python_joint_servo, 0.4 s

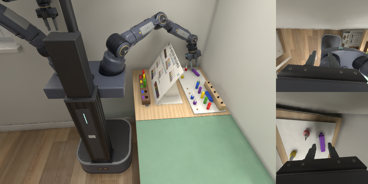R joints 46 64 -46 48 22 49 -83, 304 -777 73, -14 -25 -96, 27 -94 20, 40. L joints -17 -21 1 121 -18 87 20, 236 234 422, 0 0 -100, 0 -100 0, 40. Torso joints 588. Base. Camera -828 -323 806, 74 1 -67, -1 -100 -2
right.servo_j([0.799, 1.119, -0.796, 0.839, 0.377, 0.850, -1.448])
right.gripper.move(0.040)
left.servo_j([-0.291, -0.372, 0.023, 2.112, -0.320, 1.517, 0.348])
left.gripper.move(0.040)
torso.move(0.588)
base.move(0.000, 0.000, 0.000)

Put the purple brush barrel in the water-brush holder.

right.servo_j([0.848, 1.195, -0.781, 0.764, 0.379, 0.831, -1.431])
